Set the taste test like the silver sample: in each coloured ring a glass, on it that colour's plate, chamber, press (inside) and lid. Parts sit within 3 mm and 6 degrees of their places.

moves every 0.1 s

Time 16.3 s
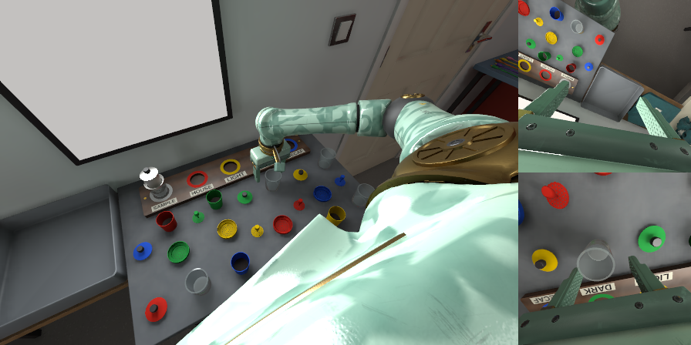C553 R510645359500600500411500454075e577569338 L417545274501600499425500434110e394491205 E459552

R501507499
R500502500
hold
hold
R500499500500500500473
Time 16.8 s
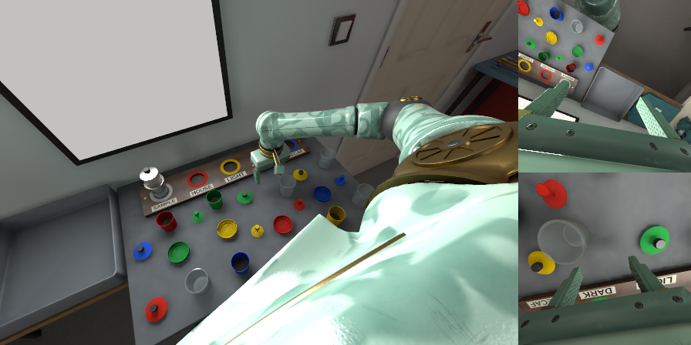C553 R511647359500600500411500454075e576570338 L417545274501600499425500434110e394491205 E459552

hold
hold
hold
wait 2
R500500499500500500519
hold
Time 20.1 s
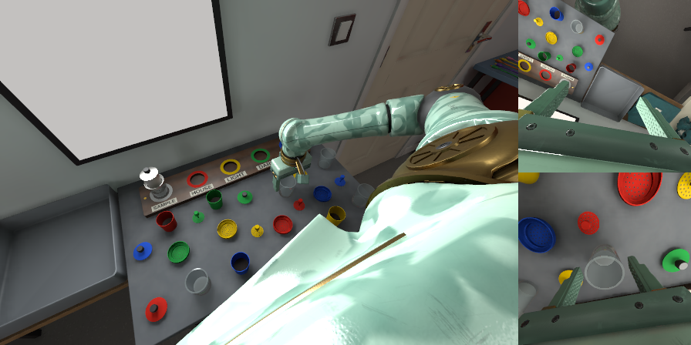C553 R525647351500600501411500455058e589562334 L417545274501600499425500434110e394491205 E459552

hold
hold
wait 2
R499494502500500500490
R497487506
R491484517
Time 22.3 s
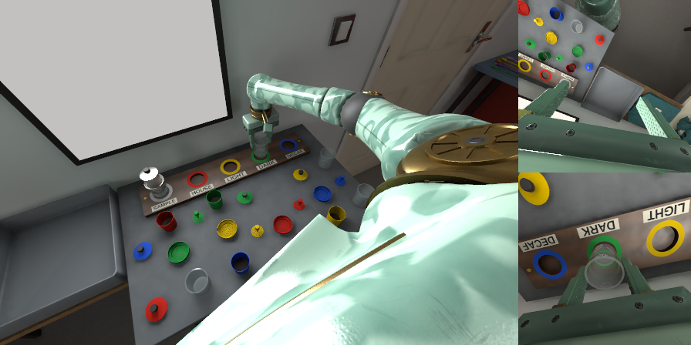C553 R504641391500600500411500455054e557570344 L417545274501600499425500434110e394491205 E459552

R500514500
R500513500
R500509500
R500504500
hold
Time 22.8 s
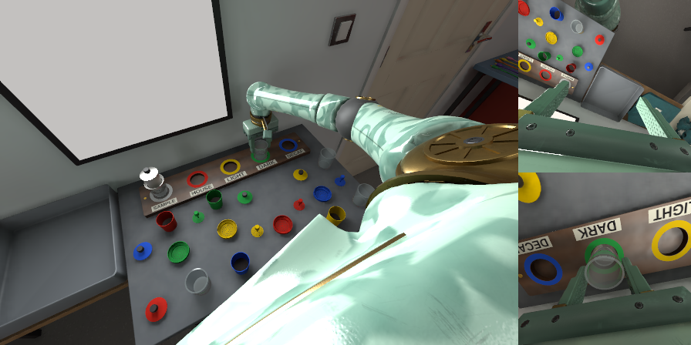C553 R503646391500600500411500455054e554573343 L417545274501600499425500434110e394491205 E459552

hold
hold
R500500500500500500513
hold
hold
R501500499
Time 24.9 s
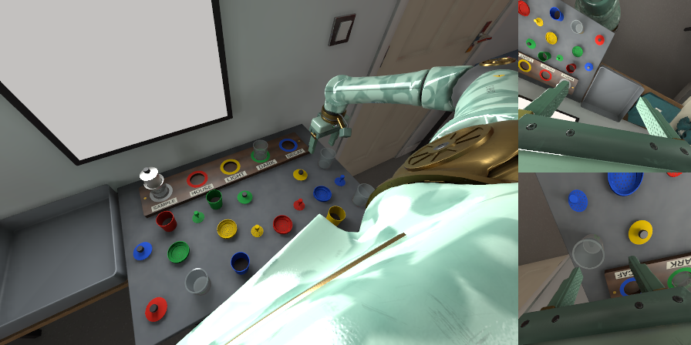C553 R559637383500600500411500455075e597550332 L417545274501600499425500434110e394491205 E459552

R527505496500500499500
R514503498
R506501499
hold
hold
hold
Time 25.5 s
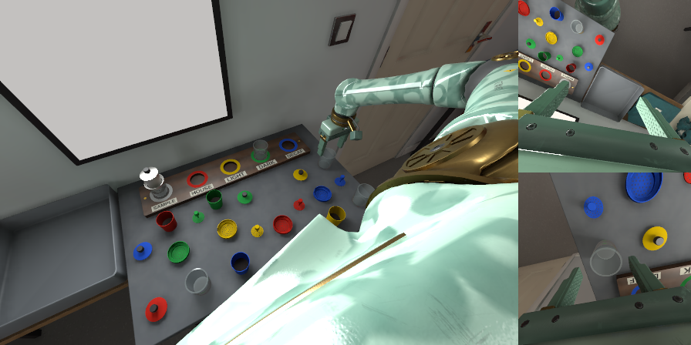C553 R565639382500600500411500455075e599547331 L417545274501600499425500434110e394491205 E459552

R499507499
R498514499
R499517499
R499517499
R500512499
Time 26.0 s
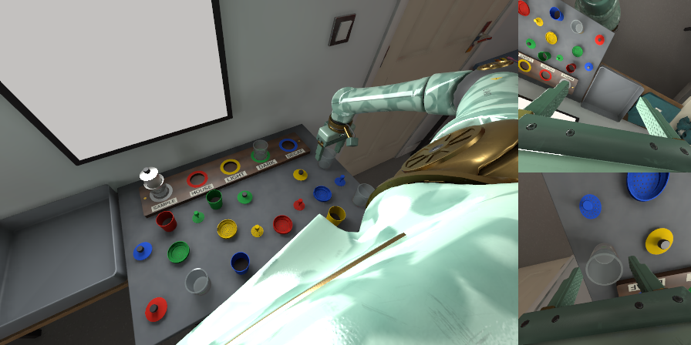C553 R564646382500600499411500455075e597551331 L417545274501600499425500434110e394491205 E459552

R500506499
hold
hold
R500500500500500500473
hold
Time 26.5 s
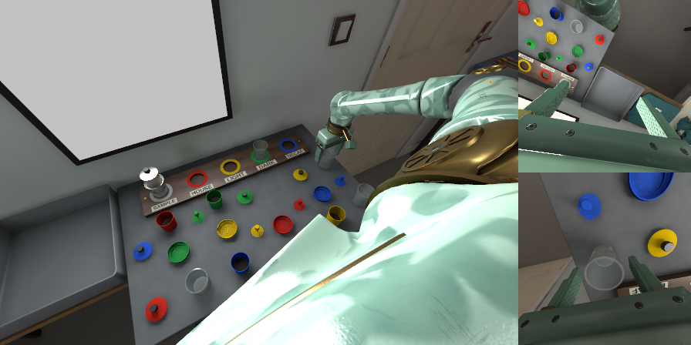C553 R564647382501600499411500455061e597552331 L417545274501600499425500434110e394491205 E459552

hold
hold
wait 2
R498492501501500500490
R493484505
R481481514
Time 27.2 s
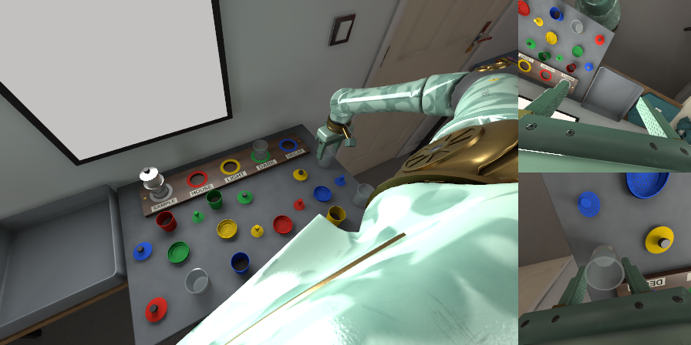C553 R563644383501600500411501455054e597551331 L417545274501600499425500434110e394491205 E459552

R467482522
R459486528
R456492531e460523520
R456497531e454521519
R459499529
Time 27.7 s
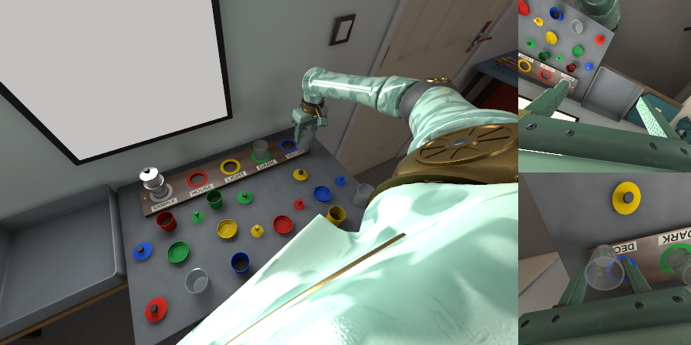C553 R541638398500600500411500455054e579562340 L417545274501600499425500434110e394491205 E459552

R469501521
R480500514501500501500
R491500506
R498500501500500500500
hold
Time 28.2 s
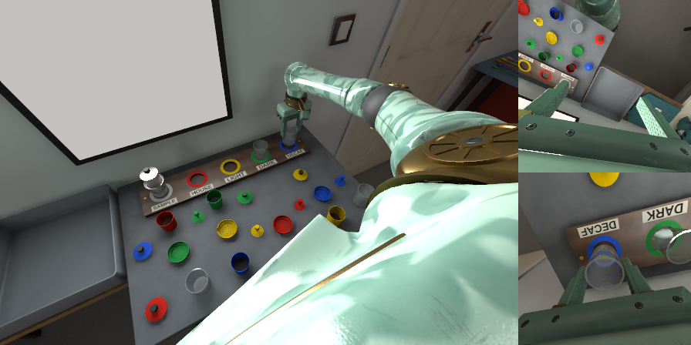C553 R532639405500600500411500455054e566566344 L417545274501600499425500434110e394491205 E459552

hold
R500506500
R500512500
R500514499
R501513499
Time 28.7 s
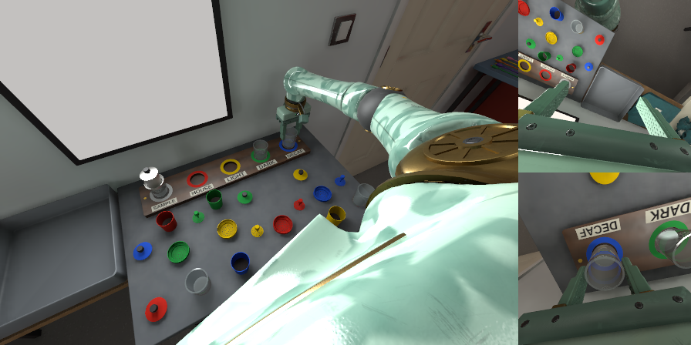C553 R532643405500600500411500455054e564568343 L417545274501600499425500434110e394491205 E459552

R500509499
R500504500
R501501500
R500500500
hold
hold
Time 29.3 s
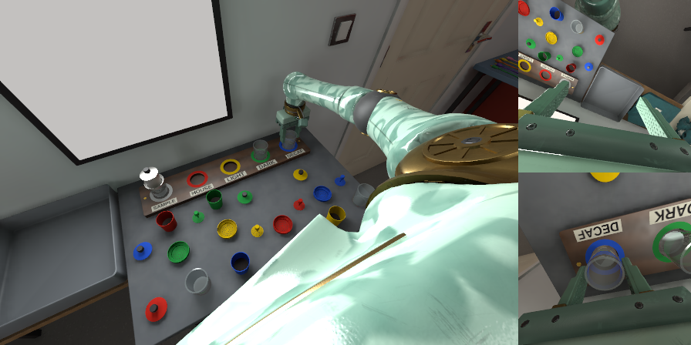C553 R532646405500600500411500455054e563569343 L417545274501600499425500434110e394491205 E459552

R500500500500500500513
hold
hold
hold
R500496499
R500489499
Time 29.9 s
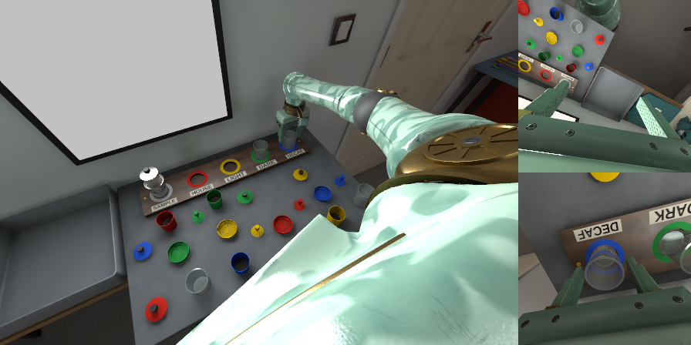C553 R532645405500600500411500455067e563569343 L417545274501600499425500434110e394491205 E459552

R503481497
R506474494
R513475485
R523483474
R530490465500500501508
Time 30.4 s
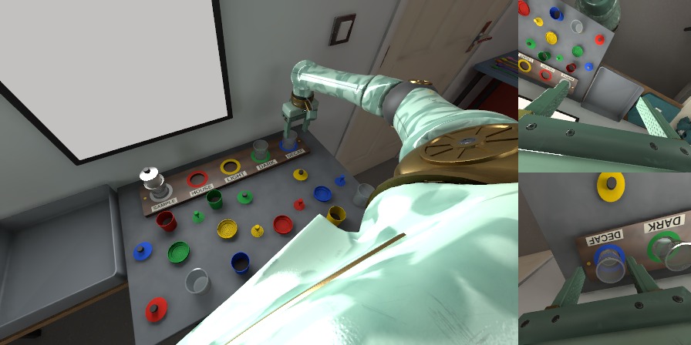C553 R537635398501600501411501455067e578562341 L417545274501600499425500434110e394491205 E459552

R533493462
R534495461
R534497461499500500500
R534499460
R534501460
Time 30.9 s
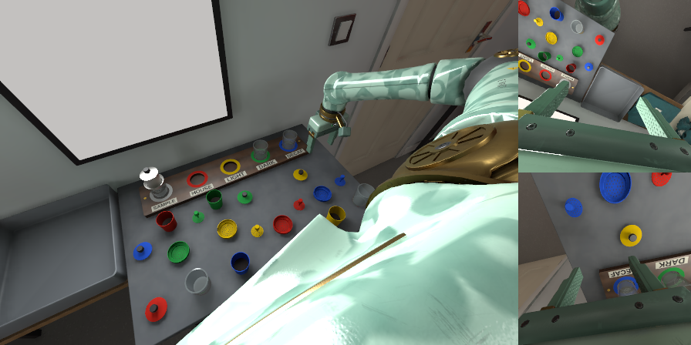C553 R556632377500600501411500455075e600544330 L417545274501600499425500434110e394491205 E459552

R535502461
R535504461
R534506461e510469484
R534507461e509475484
R533508462e506476486
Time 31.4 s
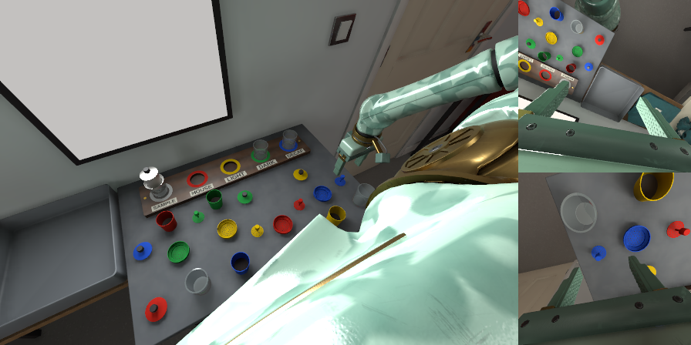C553 R574635356500600501411500455075e607525321 L417545274501600499425500434110e394491205 E459552

R532509464e503482490
R526509470
R518506480
R510503488
hold
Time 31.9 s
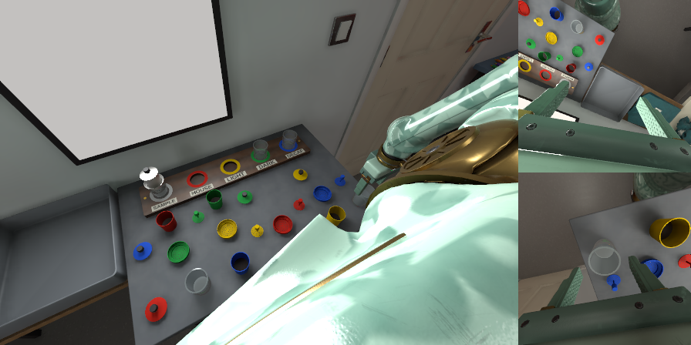C553 R586638342499600500410500455075e608518318 L417545274501600499425500434110e394491205 E459552

R500500499
R500500500
hold
R500503500
R499510500
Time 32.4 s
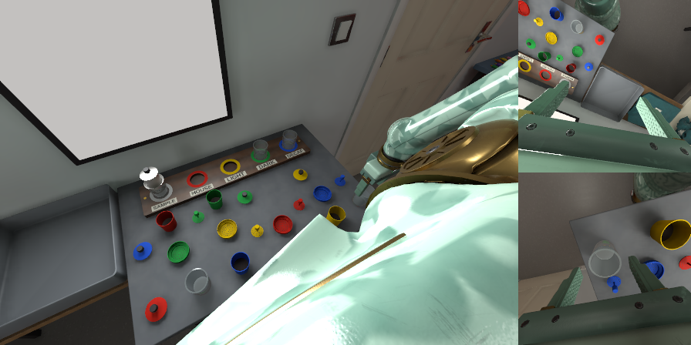C553 R586640342500600500410500455075e608519318 L417545274501600499425500434110e394491205 E459552

R499515500
R500518499
R500515500
R500508500
R500503500
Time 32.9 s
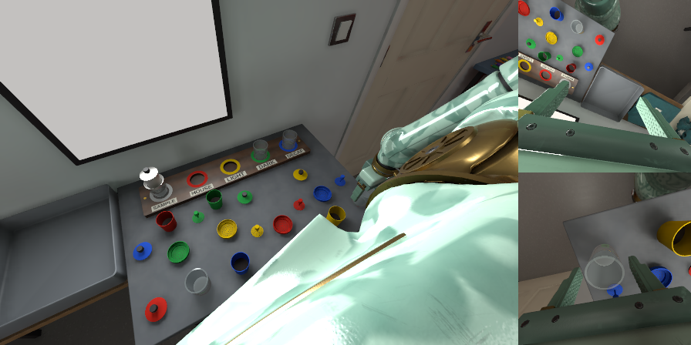C553 R586647342500600500410500456075e607525321 L417545274501600499425500434110e394491205 E459552

R500501499
hold
R500500500
R500500500500499500473
hold
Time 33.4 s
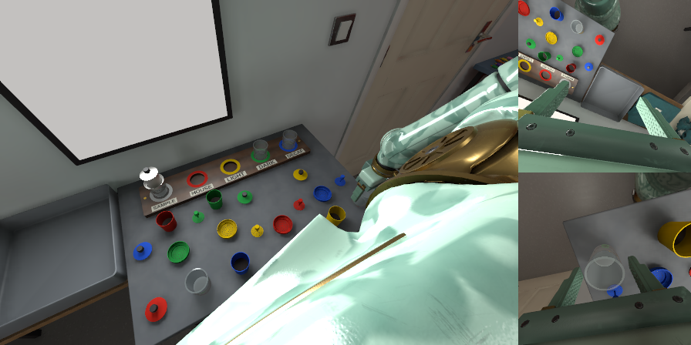C553 R586647342500600500411500455058e607526321 L417545274501600499425500434110e394491205 E459552

hold
hold
R500499500
R500499500500500500492
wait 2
R498493500
R493487502
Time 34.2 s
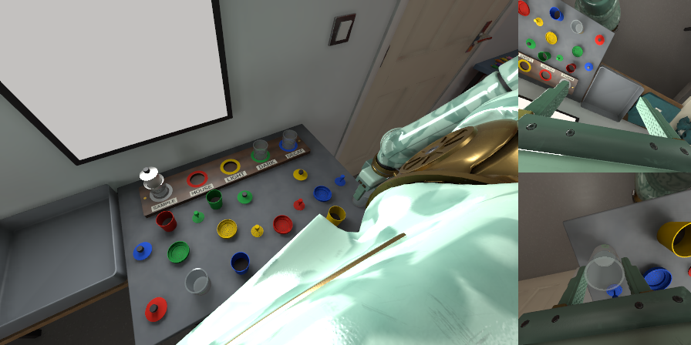C553 R585646342500600500411500455053e607525321 L417545274501600499425500434110e394491205 E459552

R479484506
R466485510500501500500
R457488513
R452491515
R450493515
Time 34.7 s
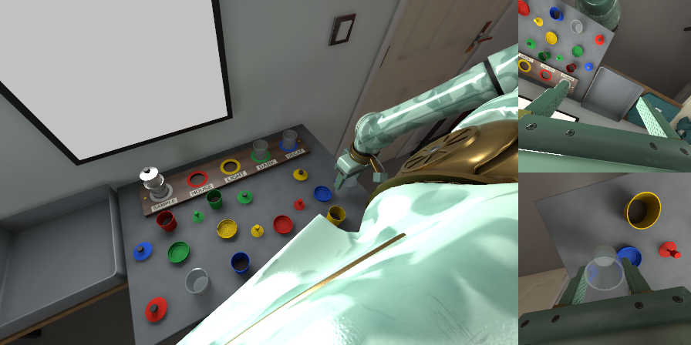C553 R567639348500600500411500455053e606528323 L417545274501600499425500434110e394491205 E459552

R451494515
R451494515
R451494515
R450495515
R450496515
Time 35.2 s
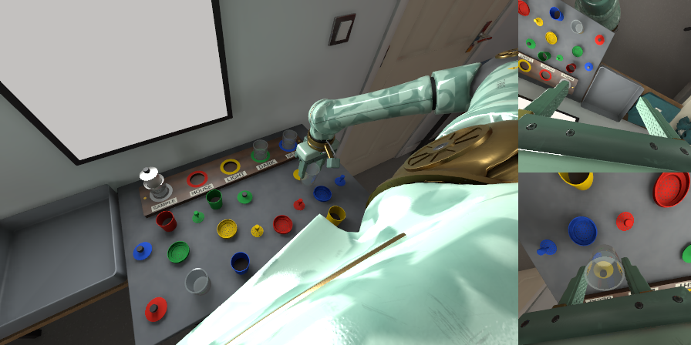C553 R540636356500600500411500455053e598547331 L417545274501600499425500434110e394491205 E459552

R451497515e469534517
R451498515
R450499516
R451500515
R451500515
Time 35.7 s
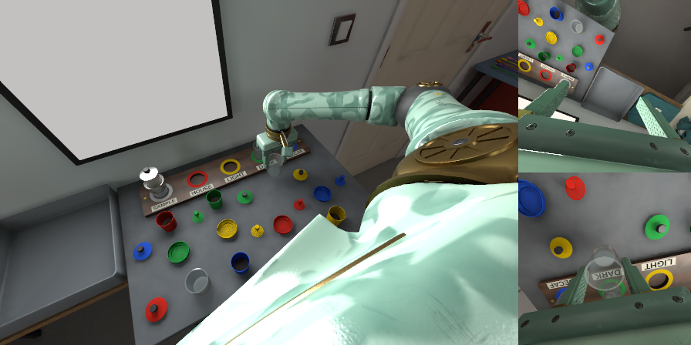C553 R513636365500600500411500455053e578564340 L417545274501600499425500434110e394491205 E459552

R451501515
R451502515
R452503514500501500500
R454504514
R458505513
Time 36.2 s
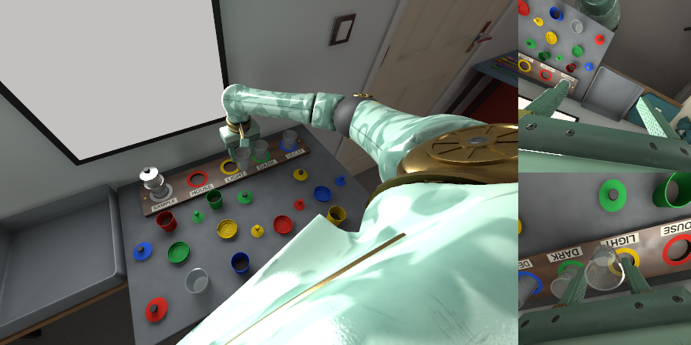C553 R486637373501600499410500456053e550572344 L417545274501600499425500434110e394491205 E459552

R468504510
R480502506
R492501503
hold
hold
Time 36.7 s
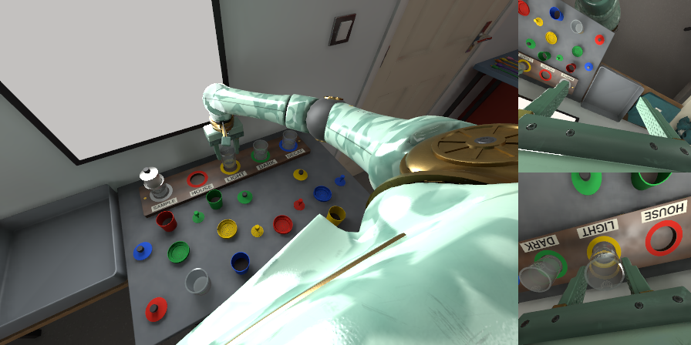C553 R476639377500600500410500456053e539573343 L417545274501600499425500434110e394491205 E459552

R501500500
R500501500
R500506500
R501511501
R501514501
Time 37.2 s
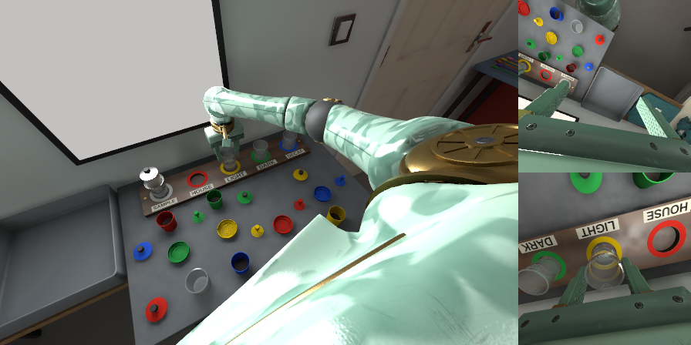C553 R476641377500600500410500456053e538574342 L417545274501600499425500434110e394491205 E459552

R500513500
R500510499
R501505499
hold
R500500500
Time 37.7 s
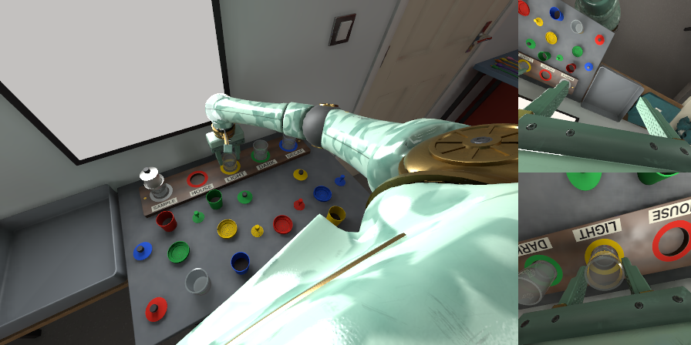C553 R476646377500600500410500456053e537576341 L417545274501600499425500434110e394491205 E459552

hold
hold
R500500500500500500513
hold
hold
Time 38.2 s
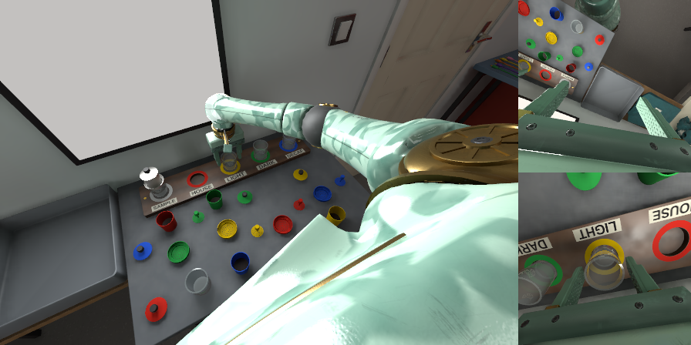C553 R476646377500600500410500456066e537576341 L417545274501600499425500434110e394491205 E459552

hold
hold
R501492500
R500484499
R499476493
R499474484
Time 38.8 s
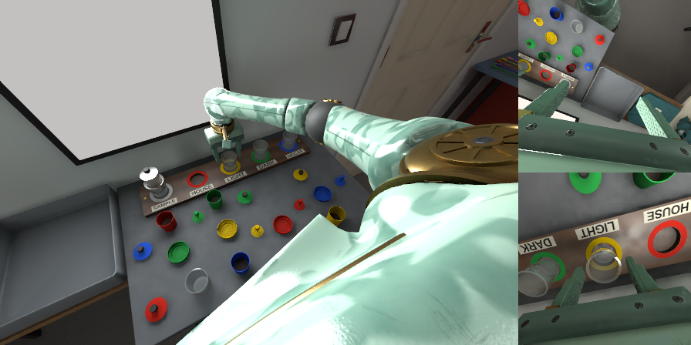C553 R475640376500600500410500456066e539574342 L417545274501600499425500434110e394491205 E459552

R498480471
R495488457500500500509
R494493448
R495495446
R495497445
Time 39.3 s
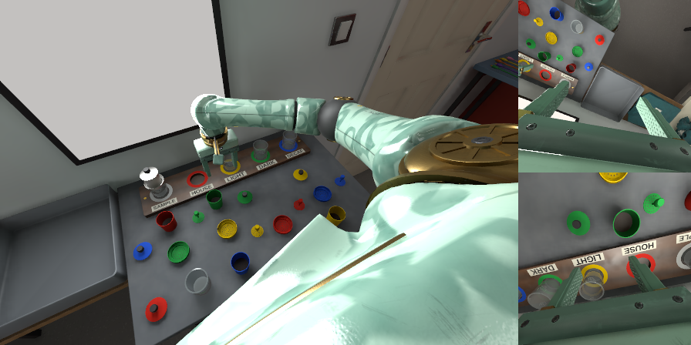C553 R473633353500600501410501456075e545573343 L417545274501600499425500434110e394491205 E459552

R495498445
R494499445499499500500
R494500445
R494501445
R494502446
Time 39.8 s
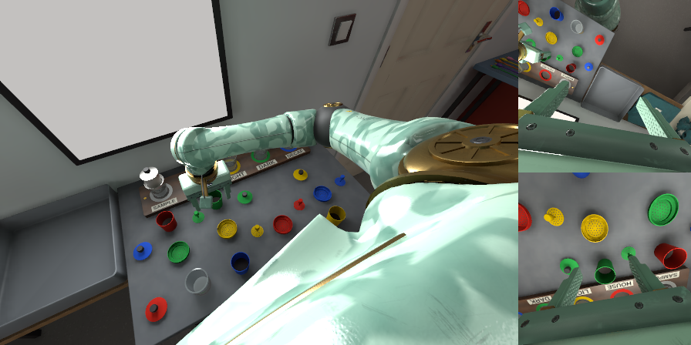C553 R470632324500600501411500455075e540576341 L417545274501600499425500434110e394491205 E459552

R494504446
R495505446
R495506446
R495507447
R495508449
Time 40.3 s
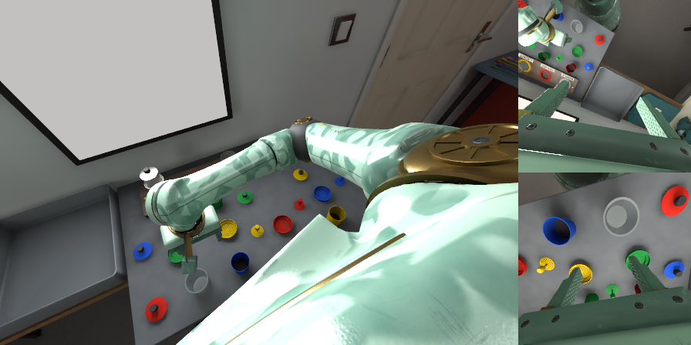C553 R467636295500600501411500455075e526582335 L417545274501600499425500434110e394491205 E459552

R495508453e476515479
R496506465
R498504477
R500502489
hold
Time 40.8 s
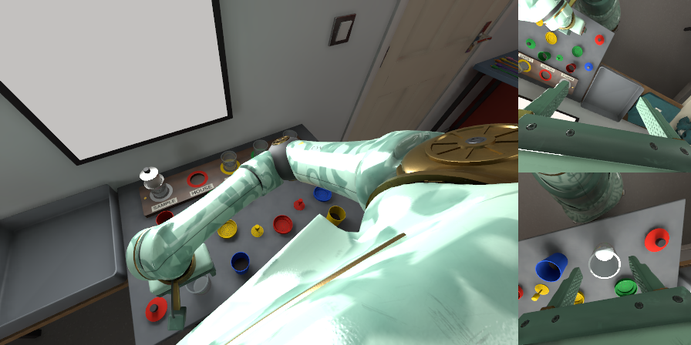C553 R465639278500600501411500455075e517587328 L417545274501600499425500434110e394491205 E459552

hold
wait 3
R500500501
hold
hold
hold
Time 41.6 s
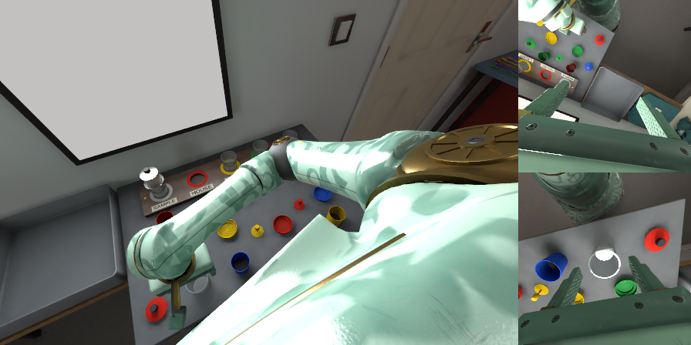C553 R465639278500600501411500455075e518587328 L417545274501600499425500434110e394491205 E459552

R501506501
R500513502
R500517502
R500516501
R500511500
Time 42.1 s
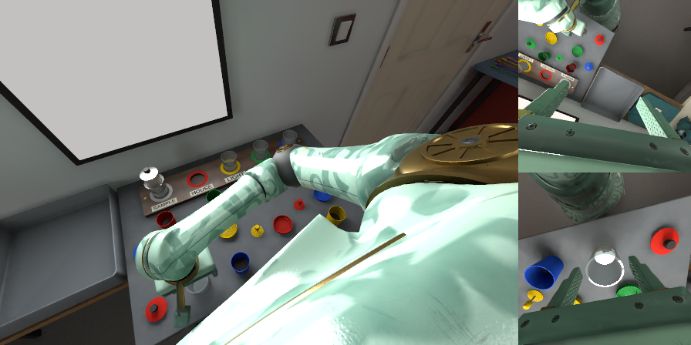C553 R465646279500600501411500455075e520590326 L417545274501600499425500434110e394491205 E459552

R501506499
hold
R500500500
R500500500500500500472
hold
R500499500
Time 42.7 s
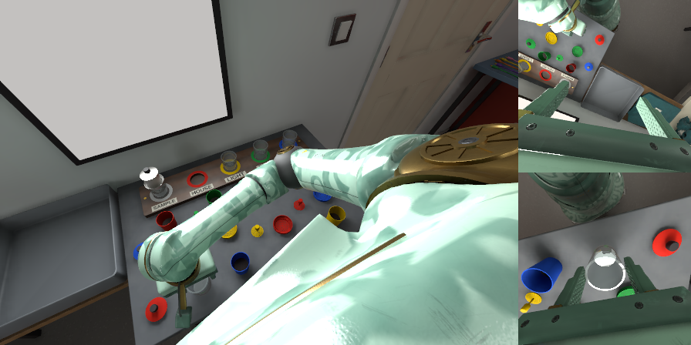C553 R465647279500600501411500455053e521591325 L417545274501600499425500434110e394491205 E459552

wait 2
R500500500500500500492
hold
R500499499
hold
R500498500
R500492503
R499486509
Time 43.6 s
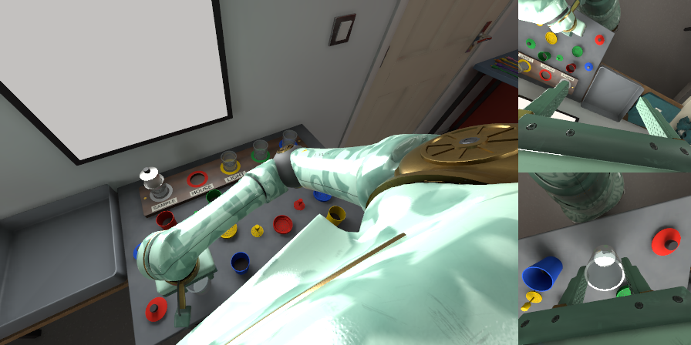C553 R465646280500600501411500455053e520590326 L417545274501600499425500434110e394491205 E459552

R496484523
R492484538
R490485547e512487516
R490487552
R490488553
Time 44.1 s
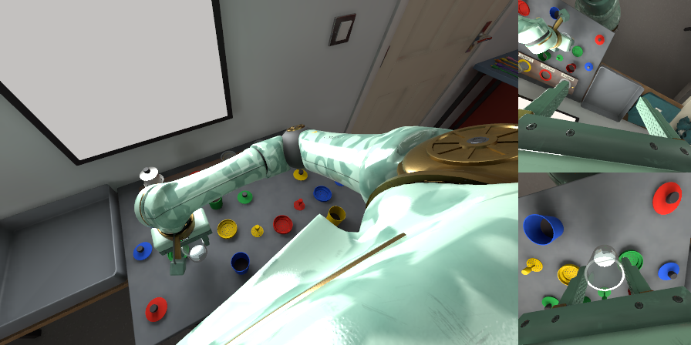C553 R461638300500600500411500455053e525583334 L417545274501600499425500434110e394491205 E459552

R489487553
R489487551
R489488552500500501500
R489490553
R490494553
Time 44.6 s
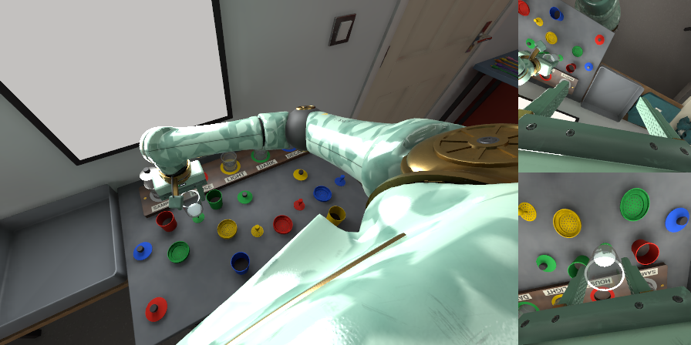C553 R455632329500600499411500455053e526575339 L417545274501600499425500434110e394491205 E459552

R490501553
R490508551
R489513550
R490515545
R493513533
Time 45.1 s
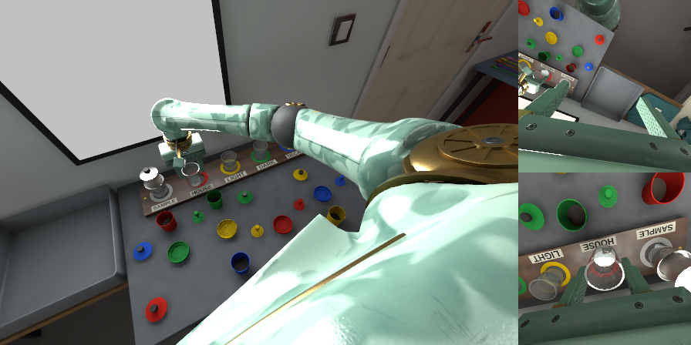C553 R449636357500600499411499455053e518573337 L417545274501600499425500434110e394491205 E459552

R496508520
R498503510501500500500
hold
hold
hold
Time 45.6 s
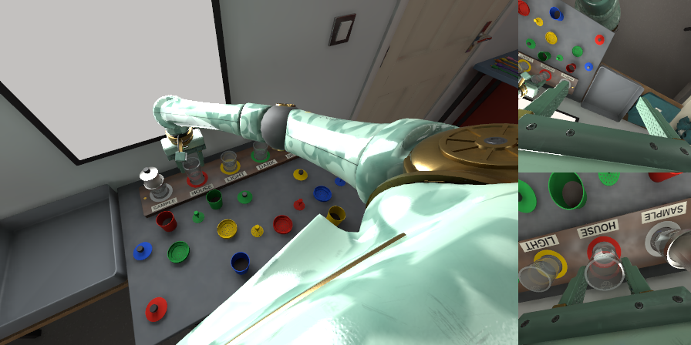C553 R448639363500600500411500455053e514572336 L417545274501600499425500434110e394491205 E459552

hold
hold
R501506500
R501512501
R500514501
R500513501
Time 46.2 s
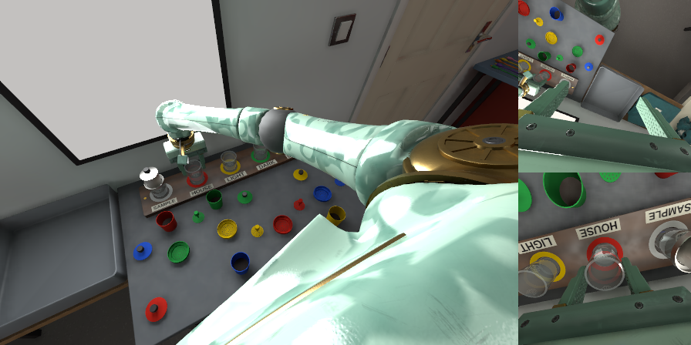C553 R448643363500600500411500455053e513574334 L417545274501600499425500434110e394491205 E459552

R500510500
R501506499
hold
hold
hold
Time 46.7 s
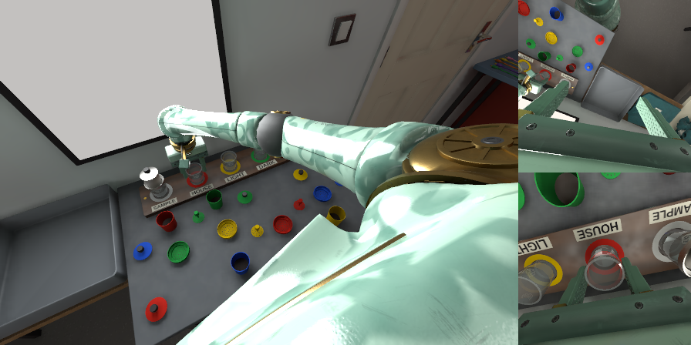C553 R448646363500600500411500455053e512575334 L417545274501600499425500434110e394491205 E459552

R500501500500500500514
hold
hold
hold
R500495500
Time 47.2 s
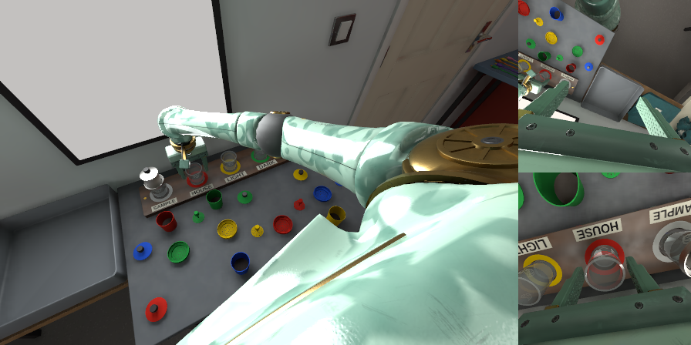C553 R448646363500600500411500455067e512575333 L417545274501600499425500434110e394491205 E459552

R501489500
R502482498
R504477494
R509479486
R516488475
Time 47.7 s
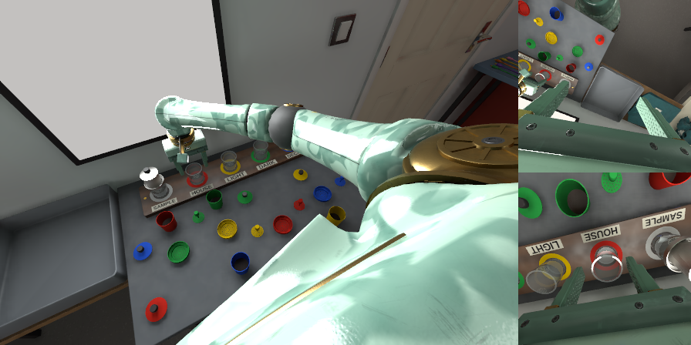C553 R451636359499600501411500455067e518573337 L417545274501600499425500434110e394491205 E459552

R523498465499500500509
R527502460
R528505458499500499500
R527508458
R527511458
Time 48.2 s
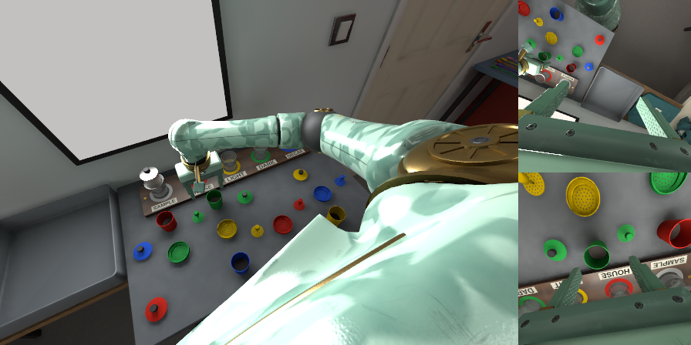C553 R465639338499600500411500455076e536578340 L417545274501600499425500434110e394491205 E459552

R527513459
R527514460
R525515463
R519513470
R513509479
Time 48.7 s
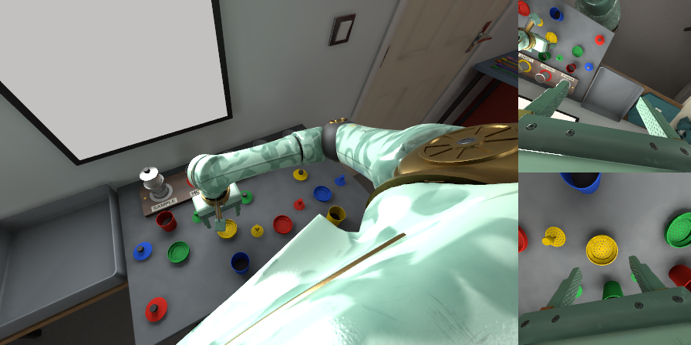C553 R477646319500600500411500455076e546583338 L417545274501600499425500434110e394491205 E459552

R508505488
R503502495
hold
R500500500
hold
R500504500
